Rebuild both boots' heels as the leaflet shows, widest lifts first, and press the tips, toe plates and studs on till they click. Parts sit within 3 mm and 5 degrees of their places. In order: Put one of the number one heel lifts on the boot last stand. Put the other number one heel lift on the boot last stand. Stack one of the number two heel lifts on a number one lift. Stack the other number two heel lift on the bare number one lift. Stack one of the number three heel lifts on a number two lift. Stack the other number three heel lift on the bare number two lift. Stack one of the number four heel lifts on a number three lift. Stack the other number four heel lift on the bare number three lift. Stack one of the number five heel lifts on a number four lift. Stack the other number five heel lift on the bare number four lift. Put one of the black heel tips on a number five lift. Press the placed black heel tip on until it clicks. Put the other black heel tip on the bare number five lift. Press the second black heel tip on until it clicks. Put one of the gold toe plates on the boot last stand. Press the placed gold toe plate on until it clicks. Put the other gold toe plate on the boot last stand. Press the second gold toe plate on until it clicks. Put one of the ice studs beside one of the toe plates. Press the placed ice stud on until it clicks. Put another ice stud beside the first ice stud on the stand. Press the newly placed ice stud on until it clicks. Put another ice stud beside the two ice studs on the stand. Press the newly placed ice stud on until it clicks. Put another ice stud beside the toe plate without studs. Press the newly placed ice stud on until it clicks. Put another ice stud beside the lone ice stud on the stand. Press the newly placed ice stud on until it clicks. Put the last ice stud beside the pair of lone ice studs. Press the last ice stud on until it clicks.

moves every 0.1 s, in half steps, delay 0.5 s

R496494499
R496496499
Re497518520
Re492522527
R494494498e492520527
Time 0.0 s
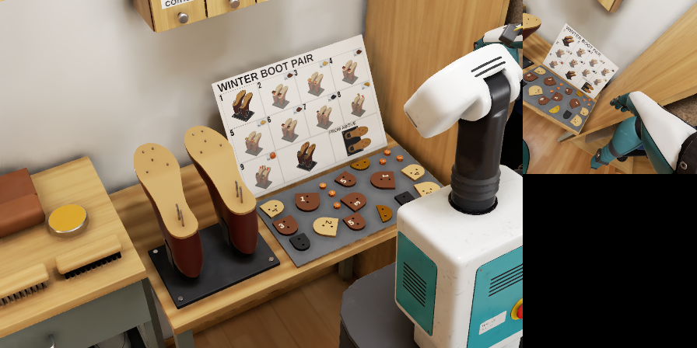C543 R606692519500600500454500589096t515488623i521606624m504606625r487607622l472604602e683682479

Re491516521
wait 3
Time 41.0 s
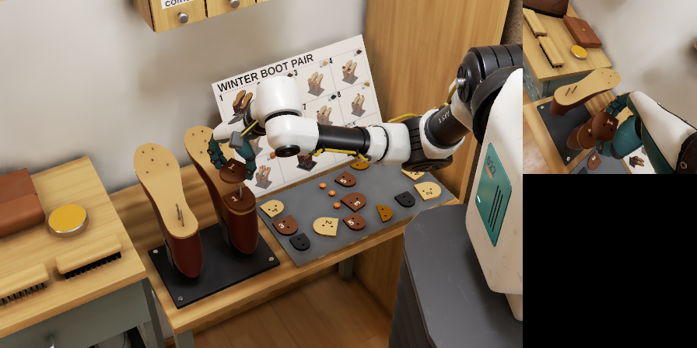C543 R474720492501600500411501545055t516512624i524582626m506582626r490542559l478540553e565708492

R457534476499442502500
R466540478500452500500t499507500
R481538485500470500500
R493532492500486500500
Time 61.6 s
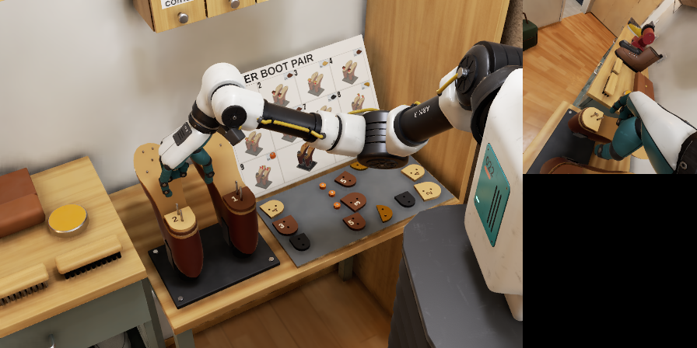C543 R458725488504600508406506466044t515506624i515587625m506543574r490540566l479539559e552704491

R606550556518568487500r500501500
R606556554516570487500
R607558555517570488500
R608562553517570488500
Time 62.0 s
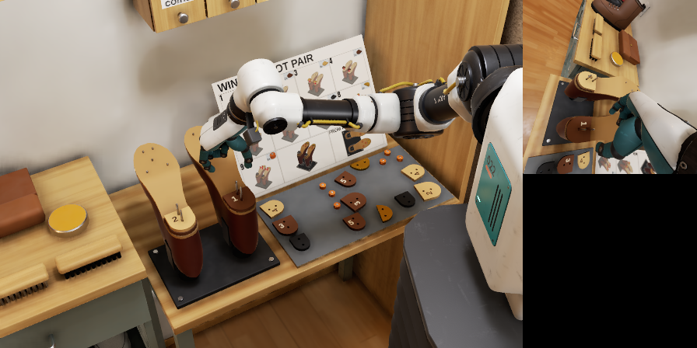C543 R478727502518597515402516509040t515509625i515584625m506544574r490540566l479539559e570698504

R609564549516570490500m500500499
R611566547515570491500
R612566546513572493500
R613566544513572493500
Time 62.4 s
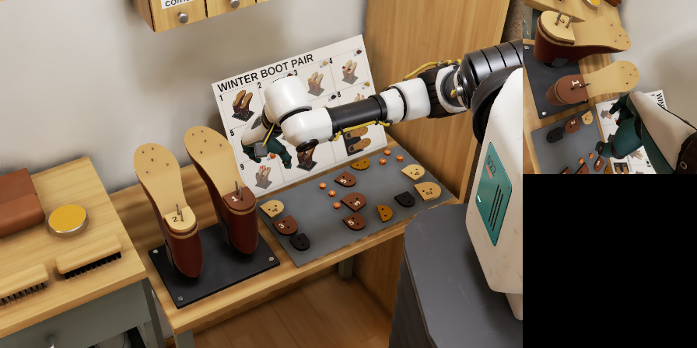C543 R500737514533593514418520554039t515510625i515584625m506544575r490540566l479539559e583691511

R614564543514572496500
R617564540514574496500
R618560538512574497500
R619558536512574497500
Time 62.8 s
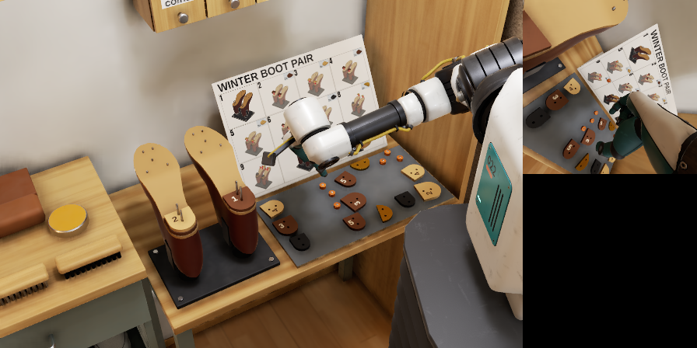C543 R525751526544590503461516590039t515510625i515584625m506544574r490540566l479539559e594689512

R621552535511574499500
R624546530510574500500
R624538527509572502500
R615528523509566502500
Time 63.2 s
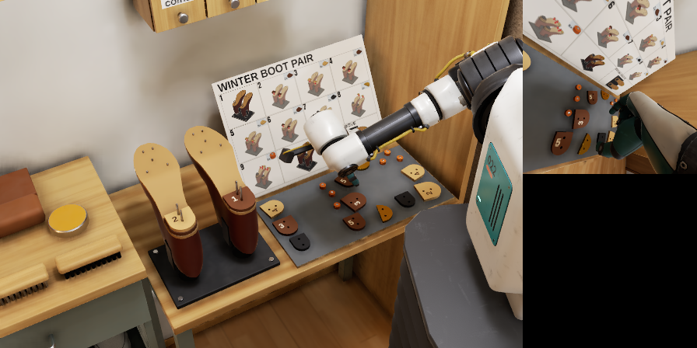C543 R545763533545589490504509600039t515510625i515584625m506544574r490540566l479539559e598686512

R593514518507554501500
R568504511504540501500
R536502506502522501500
R517510501500510500500
